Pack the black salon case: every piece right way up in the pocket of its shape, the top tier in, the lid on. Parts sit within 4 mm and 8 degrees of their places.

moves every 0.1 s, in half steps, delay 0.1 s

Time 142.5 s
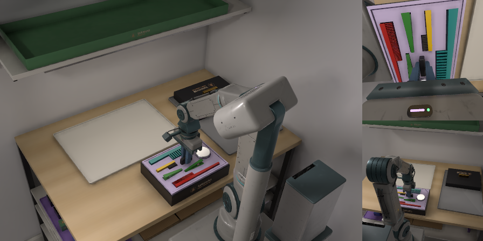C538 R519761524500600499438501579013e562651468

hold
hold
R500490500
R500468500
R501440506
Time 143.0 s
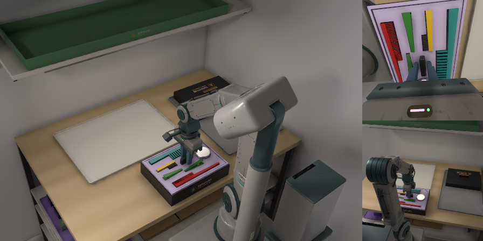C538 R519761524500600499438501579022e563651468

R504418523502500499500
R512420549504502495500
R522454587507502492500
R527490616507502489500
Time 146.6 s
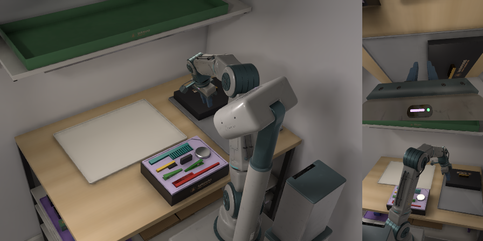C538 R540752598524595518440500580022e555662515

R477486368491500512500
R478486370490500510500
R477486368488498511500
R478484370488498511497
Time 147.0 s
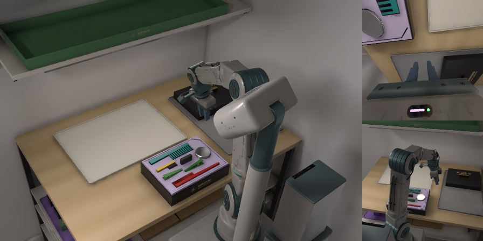C538 R536749572516598512440500580022e559654495

R478484370491498512500
R477484368491498512500
R477488368489498513500
R479492371488500511500
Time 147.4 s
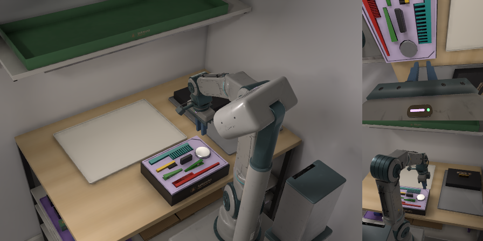C538 R532746546508599507439500579019e562651473

R481502382490500510500
R482514397492498509500
R488524426492498507500
R492526458
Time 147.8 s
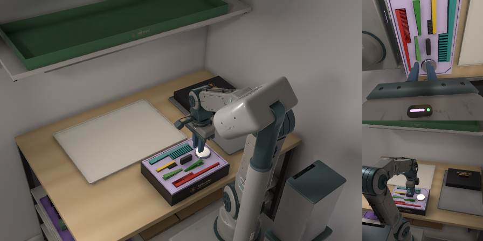C538 R529748524502600501438500579019e567652454

R494518482497500502500
hold
hold
hold
hold
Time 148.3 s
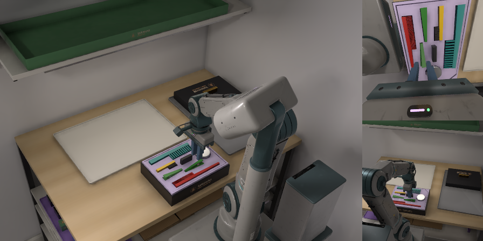C538 R528751520501600499438501579019e568652452

R501518502500500500507
R501538502
R500552500
R500552500
R500540500
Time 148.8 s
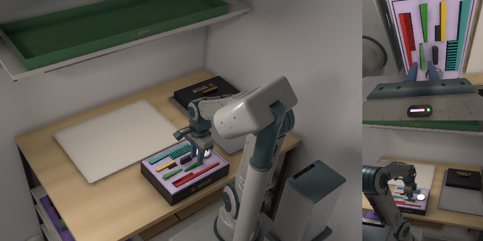C538 R528757520501600499438501579026e567652456

R500526500
hold
hold
hold
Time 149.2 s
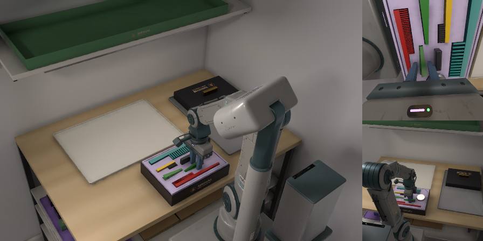C538 R528763520501600499438501579026e565651460

R501500502500500500474
hold
hold
R500500500
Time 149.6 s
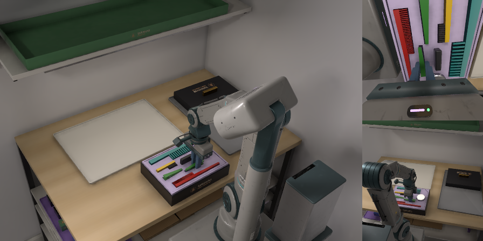C538 R528763520501600499438501579012e565651460

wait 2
R500500500500502500500
R499500498500506500500
R499500498503508498500
R500500500507506492500
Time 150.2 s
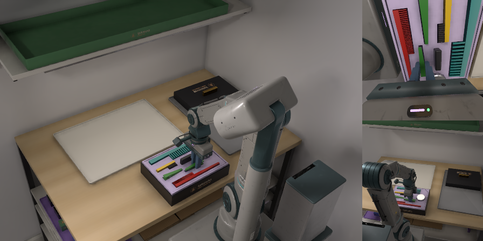C538 R528763520501600499440501580012e565651460

R500498500507502492500
hold
hold
hold
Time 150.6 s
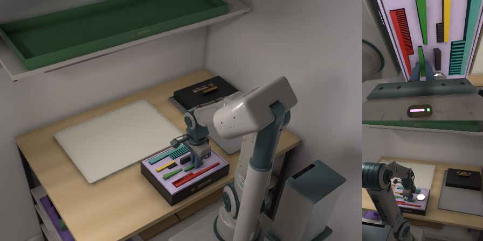C538 R528762520505600503442500581012e565651459

hold
hold
R500502500
R499502503
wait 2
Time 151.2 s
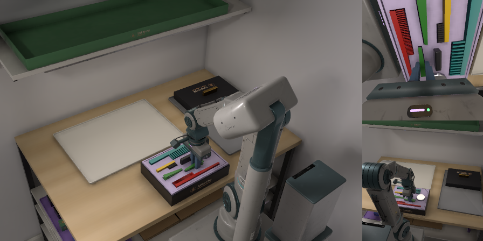C538 R528763520505600503442501581012e565651460

hold
R500500500500500500510
R500500500500500500508
hold
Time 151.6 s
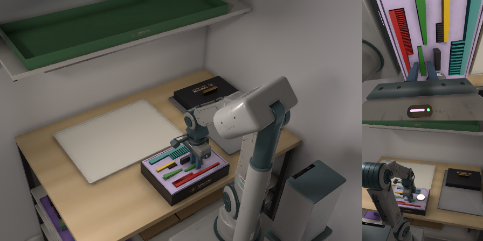C538 R528763520505600503442500581022e565651460

hold
R500496500
R502476499
R501450502
R503426521502500499500
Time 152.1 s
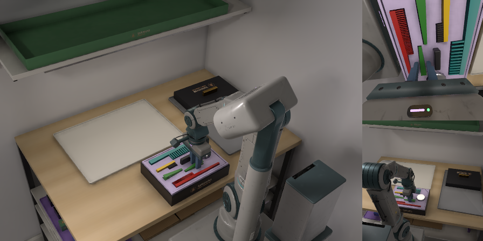C538 R528761520505600503442500581020e565651459

R508418551502500496500
R514446589505500493500
R519482614506500490500
R520506631507500489500
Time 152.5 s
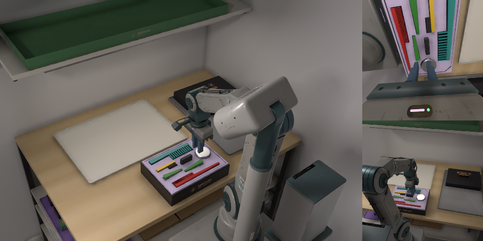C538 R529747529507600505441500581020e566651457

R521506633507500489500
R521506633507500489500
R521508633507500489503
R521508633510500490500
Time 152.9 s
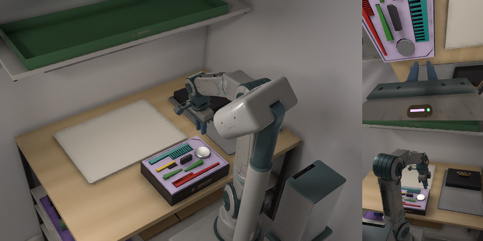C538 R533748555514599509441501581020e561651479

R521506633510500490500
R521506633510500490500
R521508633507500489500
R520508631507500489500e491540600
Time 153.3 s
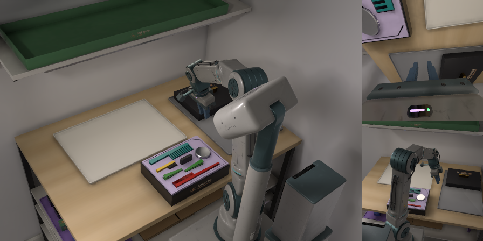C538 R537749581521597514441501581023e558655499

R520508631508500491503e491546597
R521506633510500490500e489552594
R518506632510500490500
R517508633509498488500
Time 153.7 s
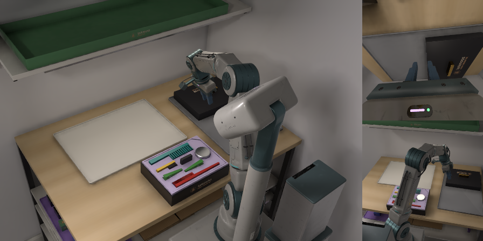C538 R541750608528594519442501581026e555665519

R519510630507498489500
R518514619508498491500
R515520602508500493500
R510526573506500494500
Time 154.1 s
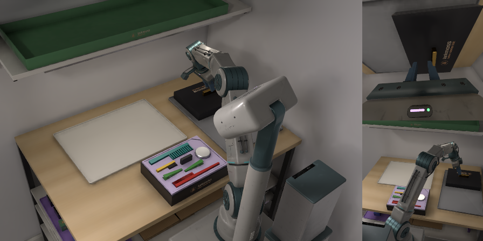C538 R545752633534591523441501581026e552679537

R505528545504500495500
R502518520
hold
R500502500
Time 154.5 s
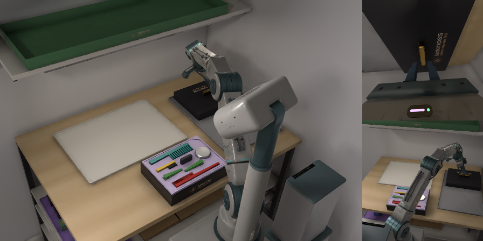C538 R547757643537589525442501581026e550689545

hold
hold
R498514501
R498528501
R497540499
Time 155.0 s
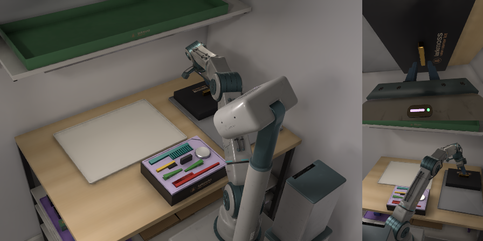C538 R546757644537589526442500581026e550689545

R499538498
R499530498
R500520500500500500474
hold
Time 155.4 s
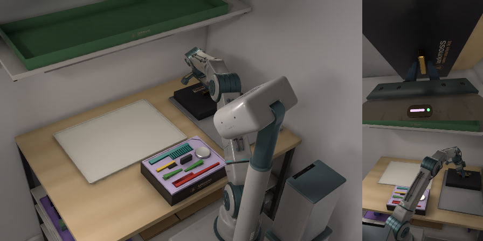C538 R546765643537589526442501581026e549691546

hold
hold
R500498500
R499476498500498500500
R498452492500492500500
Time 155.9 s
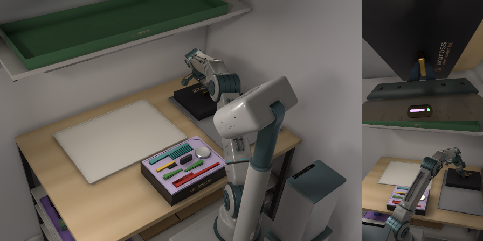C538 R546766643537589526442501581013e549691546

R493440467501472502500e528436452
R485450437500448500500e541406423
R478462418500434500500
R473472414500430500500
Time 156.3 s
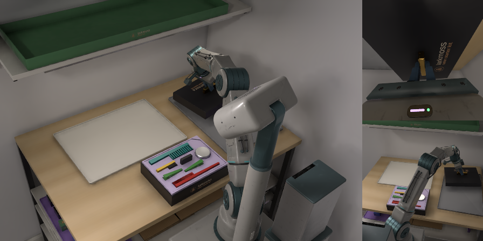C538 R544756635529589535423500564013e553680538

R473480414498432501500
R475480413498432501500
R474480411500432500500
R474480411500432500500
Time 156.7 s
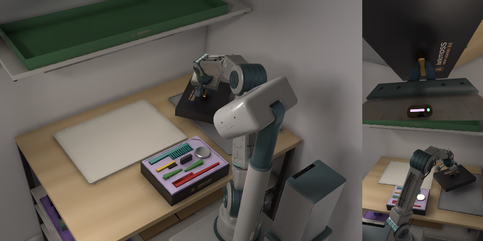C538 R539752618509589544402500521013e562664519

R474480411499432498500
R474480411497430499500
R474482411498430501500e537478432
R476484410498430501500e532482435
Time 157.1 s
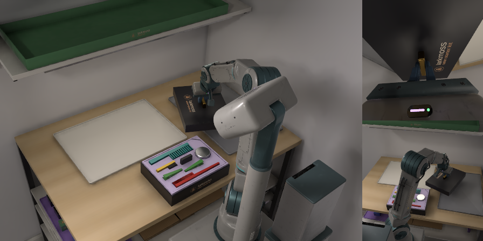C538 R534748600488589543404500472013e569656503

R475486408500432500500e520484435
R474486407498430501500e504486438
R476484406498430501500e485486437
R476482406498430501500
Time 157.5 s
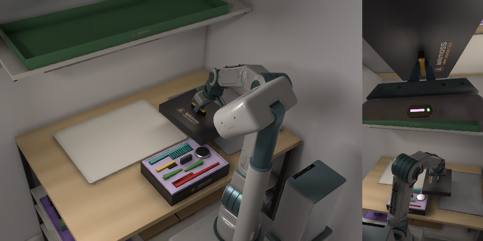C538 R529746581469589532428500431013e573653490

R475482404498430501500
R475484404499430503500
R475484404499430503500
R475482404499430503500
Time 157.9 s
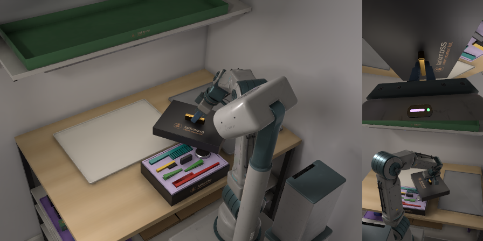C538 R525743562457589514469500405013e558651477

R476486403499428503500e459506461
R479494404499428503500e469506467
R481504403499430503500e479504471
R484510403498430501500e490502474
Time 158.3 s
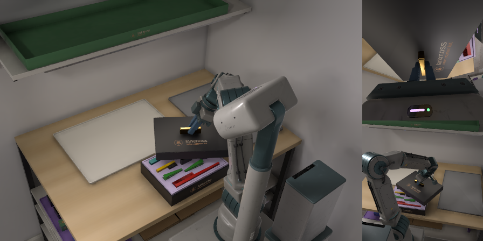C538 R521742542456589492517500402013e547652468

R486514411498436501500e494502478
R487518425498444501500e497502483
R491522448498460501500
R495526468498476501500
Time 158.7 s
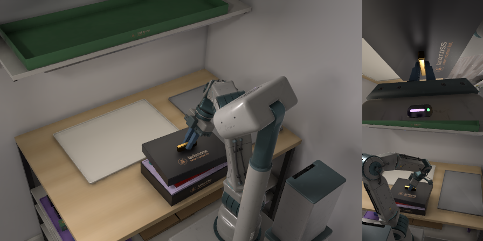C538 R518746525463589474556499417013e545653463

R499518487
hold
hold
hold
hold
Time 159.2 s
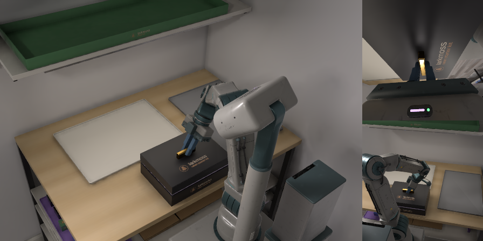C538 R518749523464589471562499421013e547652464

hold
R499500503
R499504503501500502500
R501506502
R500510500
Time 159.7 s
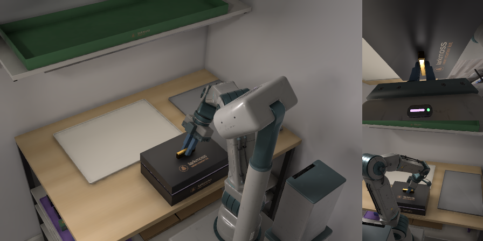C538 R518750523464589471562500421013e548652465

R500510500
R501510502
R500510500
R500508500
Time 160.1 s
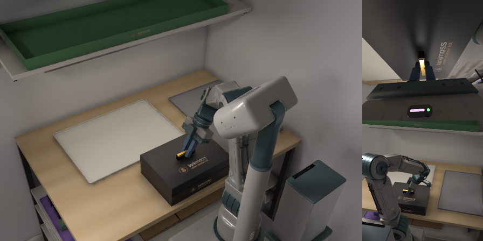C538 R518752523464589472562500421013e549652467

hold
R500504500500500500500
hold
hold
R500498500
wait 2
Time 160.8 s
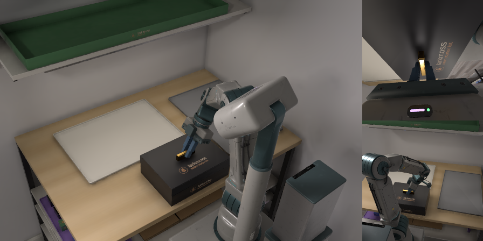C538 R518752523464589471562500421013e550652467

hold
R500500500500500500510
R500500500500500500509
hold
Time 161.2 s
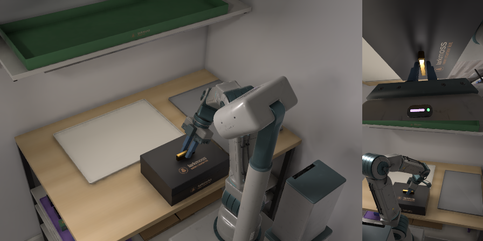C538 R518752523464589471562500421023e550652467

hold
R501496502
R500482500
R500462500
R499436498
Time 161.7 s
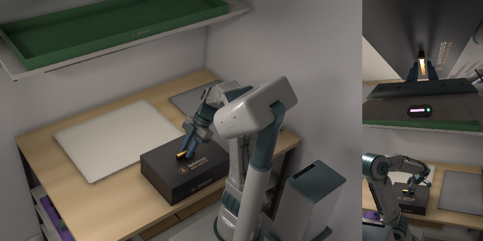C538 R518751523464589471561500421022e549652466

R500416500e458514451
R500404500e461514453
R502408496500498500540e471512461
R512430484498498501540e477512465
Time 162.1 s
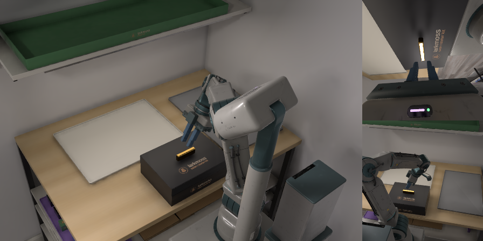C538 R518736523464589472561500421022e541654457

R522456474498500501540
R522482471498500501540
R521494476500500500536
R513500486
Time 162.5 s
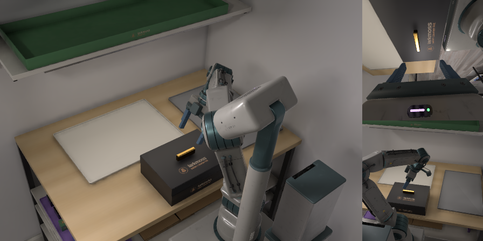C538 R521726519463589472562500421103e537657449

hold
hold
hold
hold
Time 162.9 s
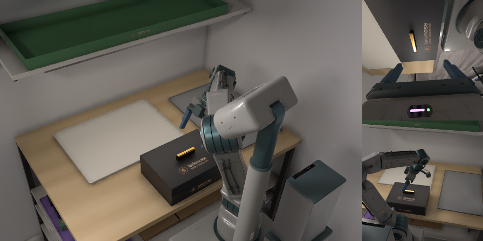C538 R522726517464589472562500421110e537658447

hold
hold
hold
hold
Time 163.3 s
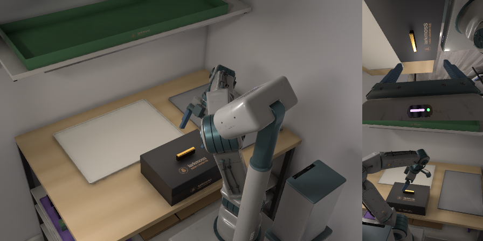C538 R522726517464589472562500421110e537658448

hold
hold
hold
hold
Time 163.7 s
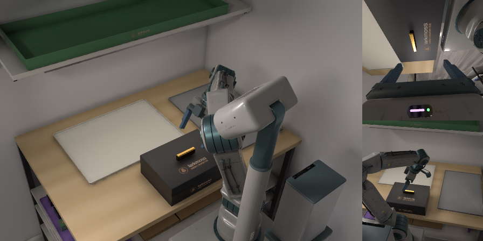C538 R522726517464589472562500421110e537658448

done
